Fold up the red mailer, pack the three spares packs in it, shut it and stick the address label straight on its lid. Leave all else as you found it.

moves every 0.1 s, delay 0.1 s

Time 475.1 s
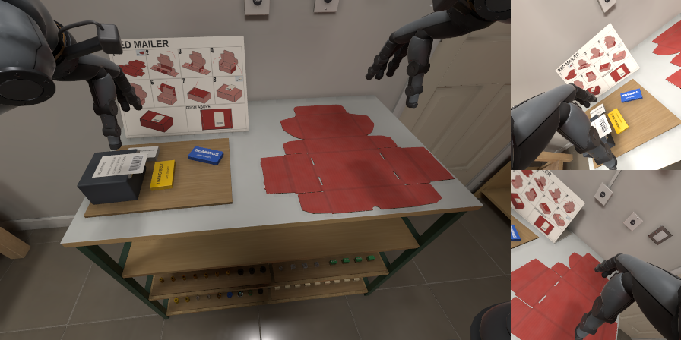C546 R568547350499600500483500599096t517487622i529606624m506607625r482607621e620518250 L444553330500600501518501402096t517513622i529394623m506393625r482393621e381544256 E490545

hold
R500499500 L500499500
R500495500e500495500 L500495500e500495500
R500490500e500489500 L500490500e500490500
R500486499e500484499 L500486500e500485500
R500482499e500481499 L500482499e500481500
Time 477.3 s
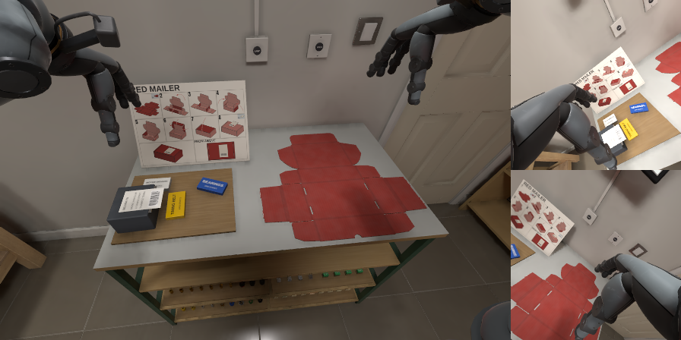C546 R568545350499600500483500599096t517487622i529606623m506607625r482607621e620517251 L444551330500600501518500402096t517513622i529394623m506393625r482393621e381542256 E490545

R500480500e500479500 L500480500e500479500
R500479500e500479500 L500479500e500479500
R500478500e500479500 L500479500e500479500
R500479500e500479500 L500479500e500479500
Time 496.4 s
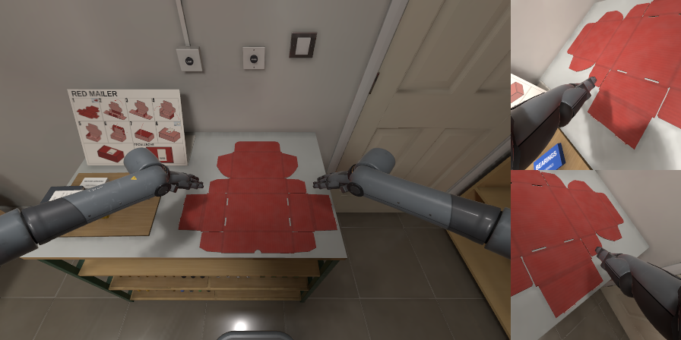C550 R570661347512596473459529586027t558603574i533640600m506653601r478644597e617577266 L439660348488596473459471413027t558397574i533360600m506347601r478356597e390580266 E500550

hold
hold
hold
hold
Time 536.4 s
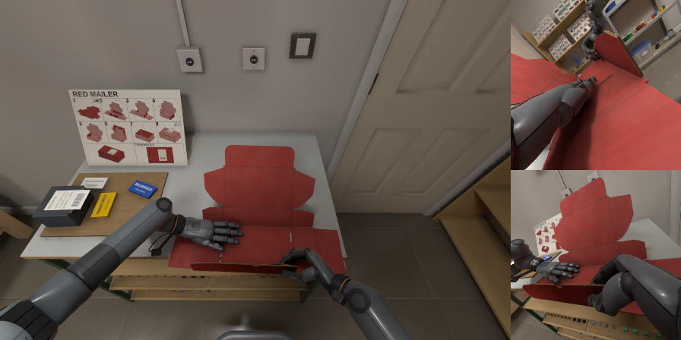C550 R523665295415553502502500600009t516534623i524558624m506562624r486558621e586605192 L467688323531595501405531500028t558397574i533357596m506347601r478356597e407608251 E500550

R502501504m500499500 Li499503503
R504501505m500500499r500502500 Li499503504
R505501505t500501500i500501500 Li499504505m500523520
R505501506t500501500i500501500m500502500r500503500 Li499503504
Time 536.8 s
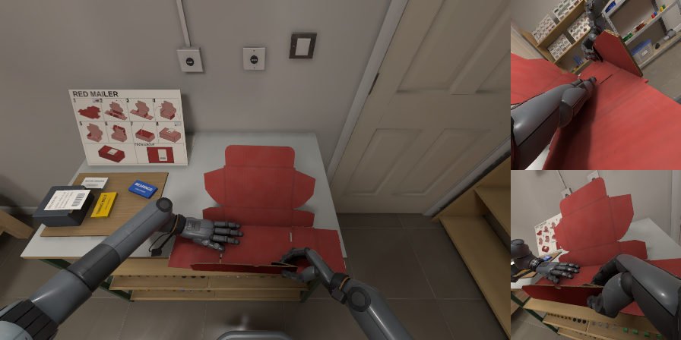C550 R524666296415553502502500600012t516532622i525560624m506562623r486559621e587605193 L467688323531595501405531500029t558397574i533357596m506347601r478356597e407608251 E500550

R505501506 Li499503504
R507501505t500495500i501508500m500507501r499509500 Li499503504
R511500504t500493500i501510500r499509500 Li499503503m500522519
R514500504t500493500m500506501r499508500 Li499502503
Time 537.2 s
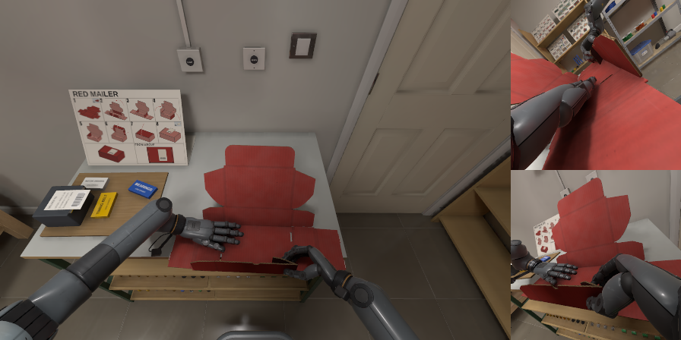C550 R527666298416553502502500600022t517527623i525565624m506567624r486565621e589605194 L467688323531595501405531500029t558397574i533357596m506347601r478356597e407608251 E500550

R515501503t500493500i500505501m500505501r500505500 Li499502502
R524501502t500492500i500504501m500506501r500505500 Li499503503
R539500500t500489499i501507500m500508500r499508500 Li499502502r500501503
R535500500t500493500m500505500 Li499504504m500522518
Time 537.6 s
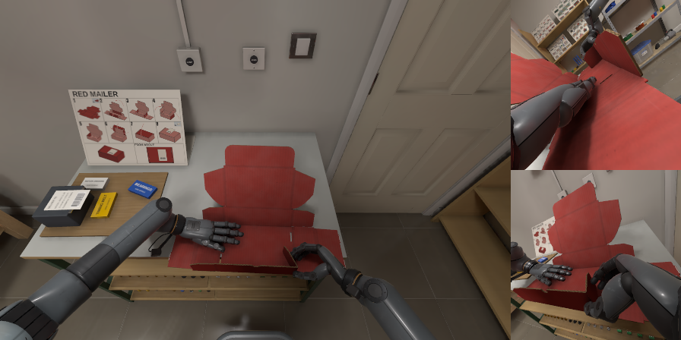C550 R536666298416554502502500600040t517518623i526573625m506574625r485573621e595602194 L467688323531595501405531500029t558397574i533357596m506347601r478356597e407608251 E500550

R517500500t500499501m500503500 Li499504504
Rt500502501
Li499503503m500522518r500501501
Li499503504r500500501
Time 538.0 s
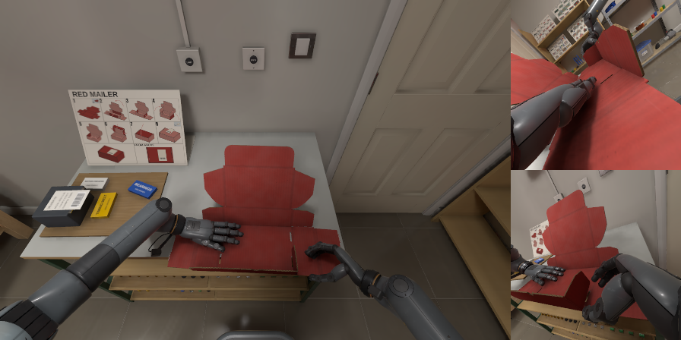C550 R543665298416553502502500600048t517514624i526578624m506578625r485579621e596601194 L466688323531595501405531500028t558397574i533358596m506347601r478356597e407608251 E500550

R500501502 Li499504504
Li499504504r501502502
R500501502
R500501502 Li499504505m500522519r501505505
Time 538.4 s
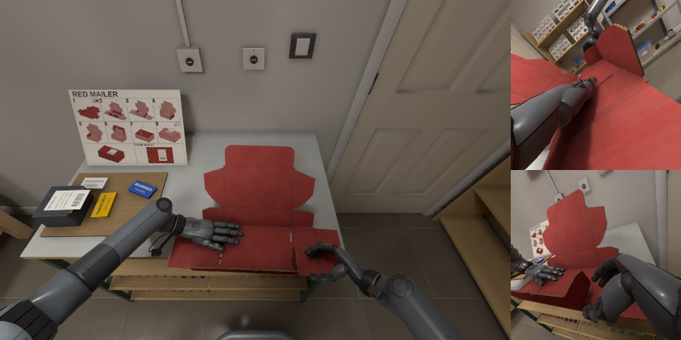C550 R543666298415553502502500600047t517515624i526578624m506578625r485579621e596601195 L467687323531595501405531500028t558397574i533358597m506348602r478356598e407608251 E500550

Li499504505r500500499
Li499503504
Li499502503m500521518
R503501504500499500500 Li499503503m500521518r500499498
R516498512504497500500 Li499502502r500500498
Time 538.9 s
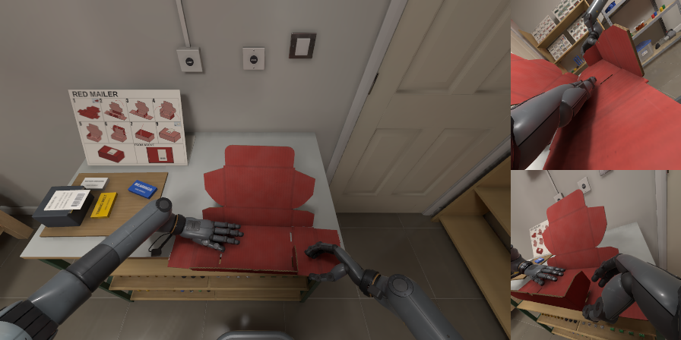C550 R543666298415553501502500600047t517515624i526578624m506578625r485579621e597601195 L467687323531595501405531500028t558397574i533357597m506347602r478356598e407608251 E500550

R529494521507495500500t500498500i500503501m500503500r500503500 Li499503503m500521518r500500498
R533493526508495501500 Li499503503r500500498
R529494528508495500500i500502500 Li499503503r500500498
R517496534507495498500 Li499503503r500500497
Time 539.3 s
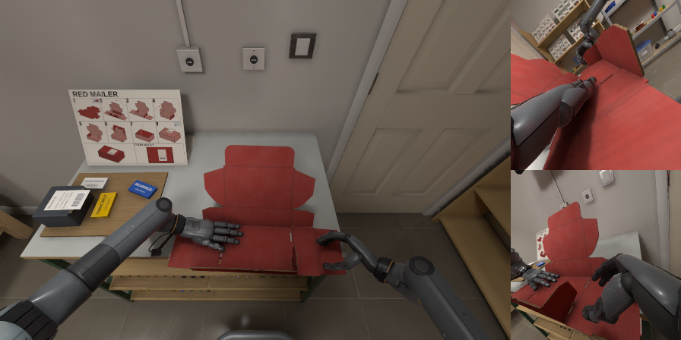C550 R556663308415553501494489599051t517513624i527581625m506581625r484581621e598605203 L466687323531595501405531500028t558397574i533358597m506347602r478356598e407608251 E500550

R506499541506496496500t500497500i500502500m500503500r500502500 Li499503503
R501500544505497494500 Li499503503m500521518r500502499
R500501544505496494500i500502500m500502500 Li499503504r500500498
R500501543505496495500 Li499504504r500499500
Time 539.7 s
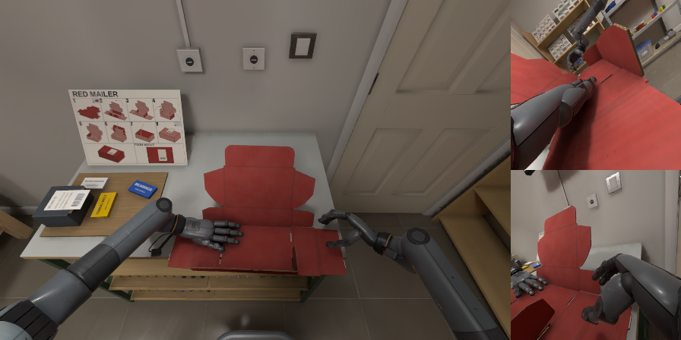C550 R557663325419559501487481597056t516511624i527583625m506584625r484583621e599609220 L466688323531595501405531500029t558397574i533357596m506347601r478357595e407608251 E500550

R500502543505497495500t500497500i500503500m500503500r500503500 Li499503504r500498500
R497505542505497495500t500496500i500504500m500504500r500504500 Li499503504
R494507542504497495500r500504500 Li499503504r500501502
R491508539504497495500 Li499504504
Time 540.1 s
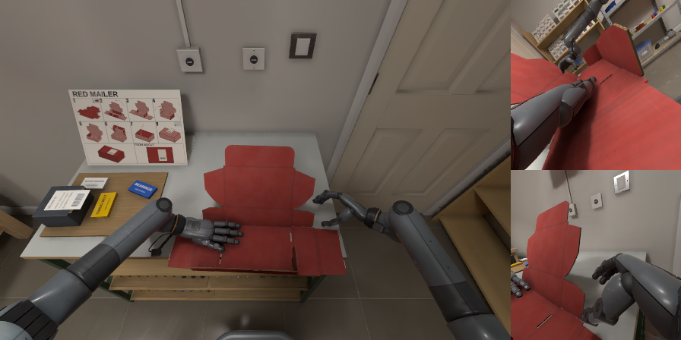C550 R556665346424565501479474594063t516507624i527587625m506587625r484587621e596612238 L466688323531595501405531500029t558397574i533357596m506347601r478355596e407608251 E500550

R486509533504497495500 Li499503503
R476513520503498496500 Li499504504m500522518r500501502
R469514507502498497500 Li499504504
R478509493502499497500e497503493 Li499504504
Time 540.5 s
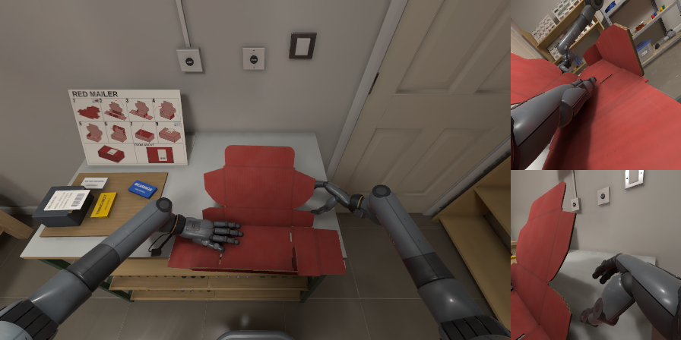C550 R547669352427568500474472592064t516507624i527587625m506587625r484588621e590613248 L466688322531595501405531500028t558397574i533357596m506347601r478355596e407608251 E500550

R492502485502499498500t500498500i500502500m500502500r500502500 Li499504504m500522519r500501501
R499500481502499498500 Li499504505r500501500
R499500481t500497500i500503500m500503500r500503500 Li499505506
R497499479499500501500t501497500 Li499504505r500501501
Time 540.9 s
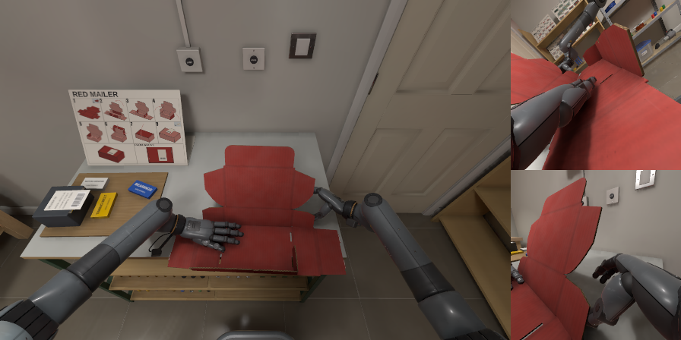C550 R544669343429570501472470591068t516505624i527589625m506590625r484590621e592614240 L466688323531595501405531500028t558397574i533357596m506347601r478355596e407608251 E500550

R495498478497502503500 Li499504505r500502502
R494498483495504504500t501497500 Li499504505m500523519
R493498489494505506500 Li499504505r500502503
R493499492494505507500t501498499 Li499503504
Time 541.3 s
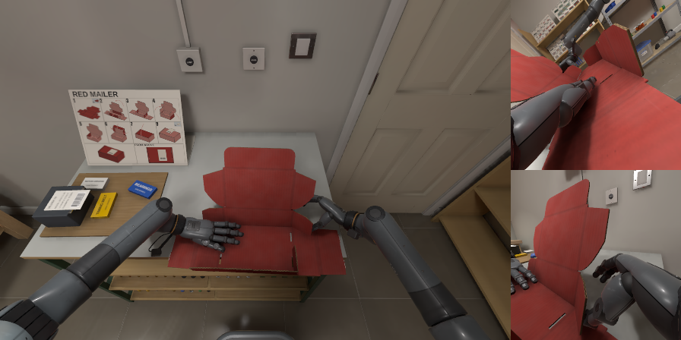C550 R542668337425566501479474594071t516503624i528590625m506591625r483591621e593614232 L466688323531595501405531500028t558397574i533357597m506347601r478356597e407608251 E500550

R492499493494505506500t501498499 Li499503503m500523519
R491499496494505506500 Li499504504
R489499498494504506500 Li499503504
R488499499493504506500 Li499503503m500522519r500501501
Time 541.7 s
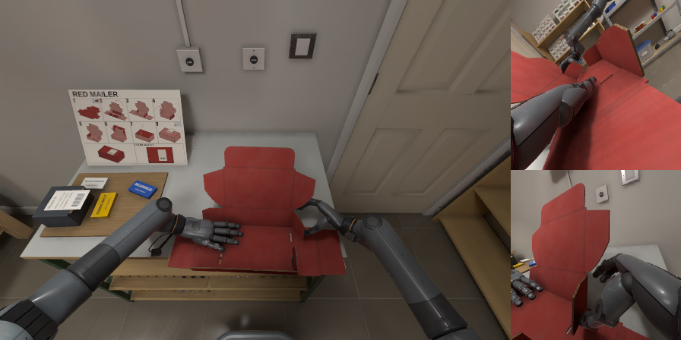C550 R538667334419559501487481597072t516502623i528590625m506591625r483591621e592614228 L466687323531595501405531500028t558397574i533358598m506348602r478356598e407608251 E500550

R489499500493504506500t501503501i500498500m500497500r500497500 Li499503503
R491500501494504506500t501506501i500499500m500499500 Li499503502
R491501501495503505500t501512501i500496500m500498500r500495500 Li499502502
R492502501496503504500t501522499i499490500m500495499 Li499502502
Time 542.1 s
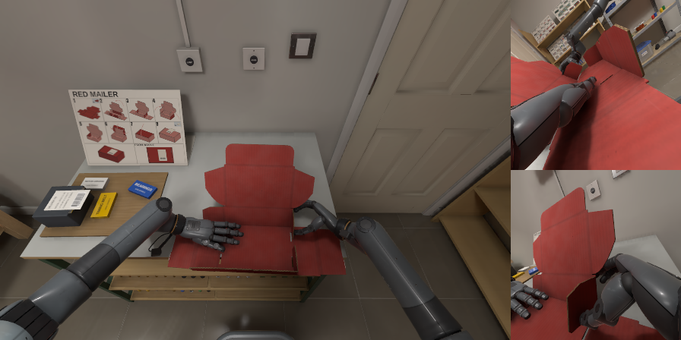C550 R534666334415552501494489599066t517506624i527588625m506589625r484587621e591615227 L466687323531595501405531500028t558397574i533358598m506348602r478356597e407608251 E500550

R492501501496503504500t502532495i499483499m500491499r500497500 Li499502501
R492501500495503504500t502530493i499482498m500488498r500496500 Li499502501
R493501500496503503500t502519495i499486498m500488499r501489500 Li499502500m500521518
R495501501t500503500i499492499m500490500r501486500 Li499501499
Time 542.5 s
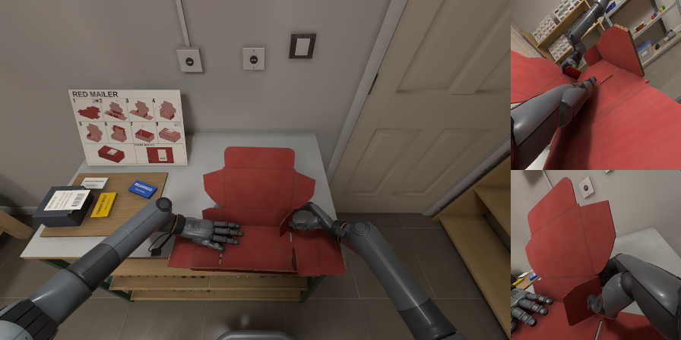C550 R530666333412547502499495600019t518538619i526571624m506576623r484581621e589616226 L466688323531595501405531500028t558397574i533357597m506347602r478356597e407608251 E500550

R498501502499500501500t499493503i500497500r501488500 Li499500498
Rt499491503m500497501r501491500 Li499501499r500501501
Rt499494502 Li499499497
R499501501t500497501i500501500 Li499501501
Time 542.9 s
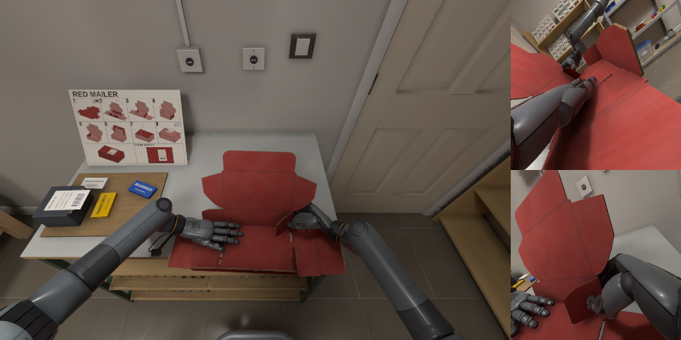C550 R530666333411546501499495600023t517530622i526569624m506570624r486567621e589616226 L466688323531595501405531500029t558397574i533357594m506346601r478355596e407608251 E500550

R498501501t500501500r500501500 Li499500501
R497502501499501501500t500504499i500499500r500503500 Li500499501
R496502502498501501500t500502499i500500499m500501499r500504500 Li500500502
R495501502498501501500t501503499i500499500m500500499r500502500 Lm500523519
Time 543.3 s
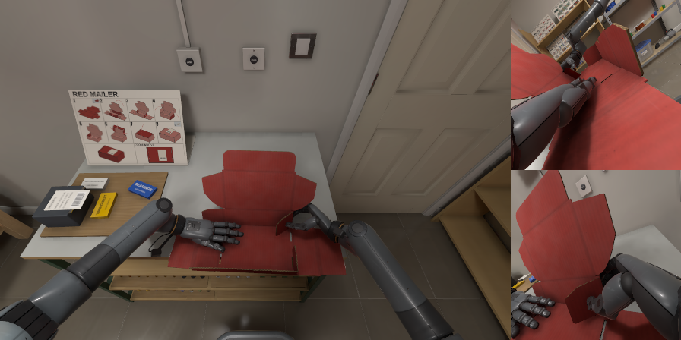C550 R529666333411545502500497600021t517532622i526569624m506570624r485570621e589616226 L466688323531595501405531500029t558397574i533356594m506346601r478355596e407608251 E500550

R495501502498501502500t501500500i500501500m500501500r500501500 Li500500501r500502502
R496501502498501502500m500502500r500501500 Li500501502
R496501502498501501500m500500501 Li500502502
R496501502498501501500t500493502i500503501r500499499 Lm500524520r500502503
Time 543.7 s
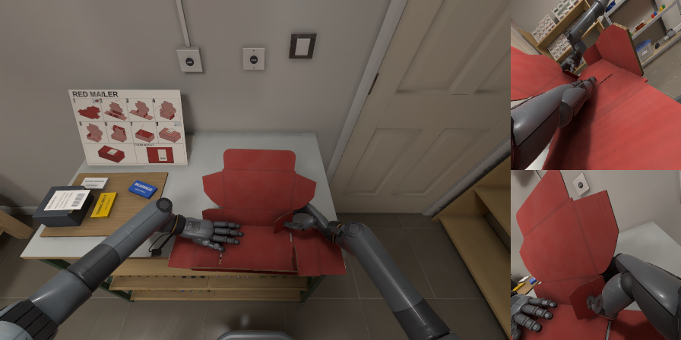C550 R527666334410543502502500600023t517532622i526571624m506571624r485571621e588616227 L466688323531595501405531500029t558397574i533356595m506347601r478355596e407608251 E500550

R497501503t500496502i500501501m500501501r500497499 Li500502502
R498501503t500502500i500498500m500501500r500497500
R498502503 Li500502503r500502502
R498502503t500505499i500497500m500498500r500498500 Lr500501501
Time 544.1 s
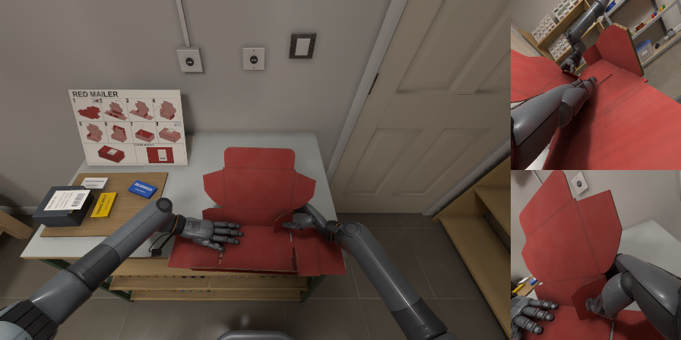C550 R526666334410543502502500600026t517529623i526571624m506572624r486568621e588617227 L466688323531595501405531500029t558397574i533356595m506347601r478355597e407608251 E500550

R499501504t500505499i500497500
R499501504t501505499i500497500 Li500502502m500524520r500502502
R498501503t501506499i500496499m500498499r500498500 Li500503503
R498500503t501506499i500496499m500498499
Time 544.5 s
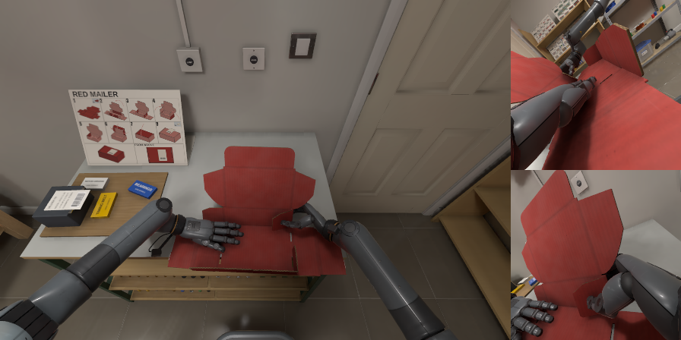C550 R526666335410543502502500600020t517533622i525568624m506570624r486566621e587617228 L466688323531595501405531500029t558397574i533357596m506347601r478356597e407608251 E500550

Rt500507499i500495499m500497500
Rt500506498i500495499m500497500r500499500 Lm500524521
Rt500506498i500494499m500497500r500498500 Lr500502503
Rt500507498i499493498m500497499r500498500
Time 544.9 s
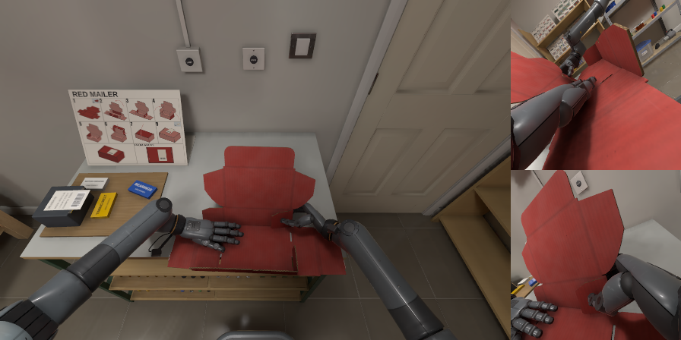C550 R525666335409542502502500600010t517539621i525565624m506566624r486564621e587617228 L466688323531595501405531500029t558397574i533357596m506347601r478356597e407608251 E500550

Ri499492498r500498500 Lm500524520
Rt501506498i499492498m500498499 Lm500523519r501503503
Rt501506498i499491498m500498500r500499500 Li500503503r501504504
Ri499493498r500499500 Lm500523519r501503503
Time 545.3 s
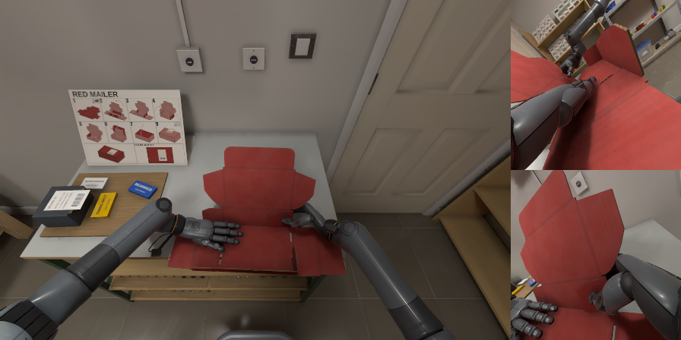C550 R525666335409542502503500600007t517540621i525564624m506563623r486562621e587617228 L466688323531595501405531500028t558397574i533357596m506347602r478356598e407608251 E500550

R500501501t500502499i500498499m500500501 Lm500524519r500502501
R502501500t500501500i500501500m500501500r500501500 Li500503503
R504501500t500499500i500501500m500502500
R505501500t500501500i500499500m500501500 Li499503504r501503503
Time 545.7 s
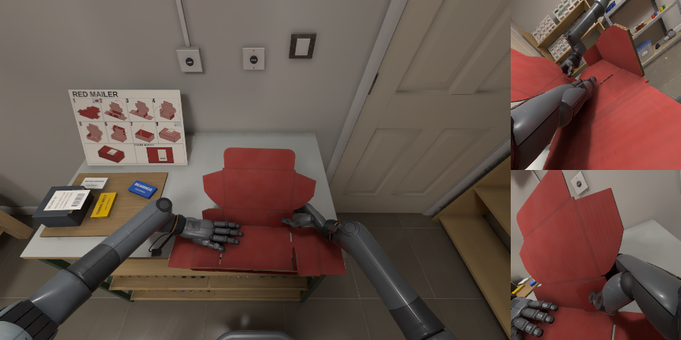C550 R526666335409542502502500600009t517539621i525566624m506564623r486563621e588617228 L467688323531595501405531500028t558397574i533358596m506347602r478357597e407608251 E500550

R505502499t500499500i500499500m500501500r500501500
R505502499t500499500i500500499m500502500r500502500 Lm500523519
R506501500t500489501i501507500m500508500r499509500
R507501501i500503500m500502501r500504500 Li500503503
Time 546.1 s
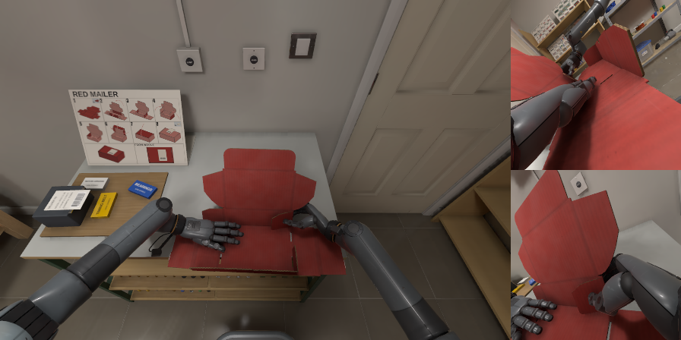C550 R528666334410543502502500600016t517535622i525568624m506567623r486566621e588616227 L467688323531595501405531500028t558397574i533358597m506348602r478357597e407608251 E500550

R507501502t499485501i501507500m500506501r499507500
R506501502t499488501i500502500m500502501r500502500
R506501502t499483500i501507500m500508500r499507500 Li500502503r500502503
R507501502t500489500i500502500m500503500r500503500 Lm500522519
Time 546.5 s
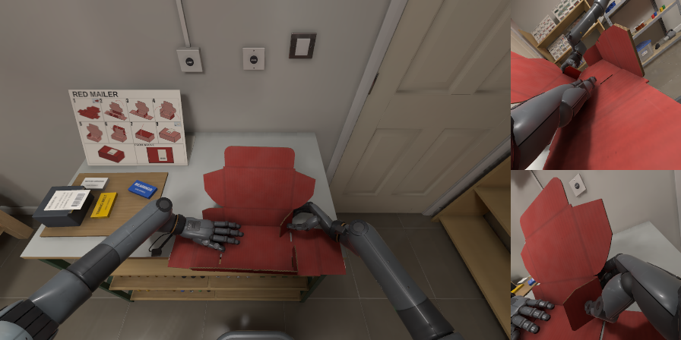C550 R532666334410543502502500600043t516516623i526576624m506574624r485574621e589616227 L467688323531595501405531500028t558397574i533357597m506347602r478357597e407608251 E500550

R507501502t500494500i501506500m500506500r499506500
R508501501t501501501i500502501 Li499504505r500501502
R512501499t500501501i500503501m500505501r500505500 Li499505505
R517501496i500502500m500503500 Li499506506
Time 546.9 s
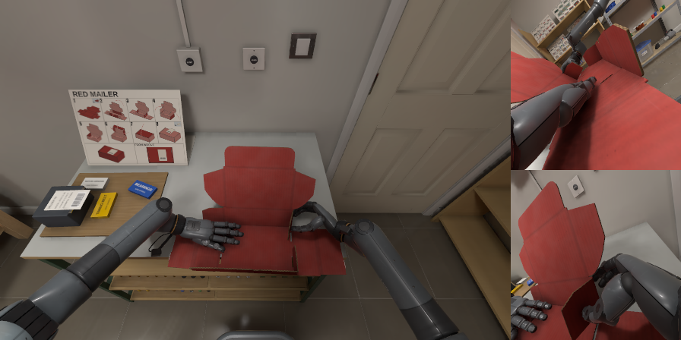C550 R536666333410543502502500600050t517513624i527580625m506580625r485579621e590615226 L466688323531595501405531500028t558397574i533357597m506347601r478356597e407608251 E500550

R520500495t500498500i500503500m500503500r500503500 Li499505504
R520500493r500502500 Li500502501r501503503
R519501483i500501500 Li500502502
R517501472r500501500
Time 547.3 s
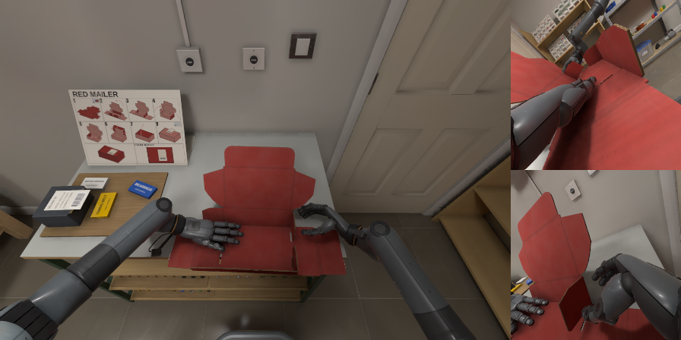C550 R544666329410543502502500600053t517512624i527582625m506582625r484582621e593613221 L466688322531595501405531500028t558397574i533357596m506347601r478356597e407608251 E500550

R510501478e506493481 Lm500523519r500501501
R503501492
R500501501
Lm500522518
